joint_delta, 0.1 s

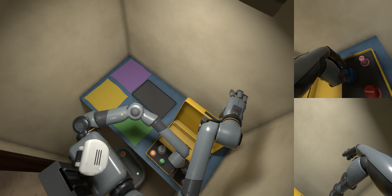R joints -30 145 61 79 122 -44 17, 648 -205 565, 44 16 -88, 83 29 47, 96, tips 17 -13 122, 29 106 123, 6 107 125, -18 107 121. L joints 102 0 -90 64 -95 43 -149, 412 -330 69, 2 2 -100, -49 87 1, 11, tips 17 -33 123, 25 -61 124, 6 -60 125, -14 -43 56. Torso joints 580. Camera 189 -209 1261, 27 33 -91, 77 -63 0

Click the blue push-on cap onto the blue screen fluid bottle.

Rt500500500i500500500m500500500r500500500 L500499500498501501499489t500498499i500501500m500501499r500501500
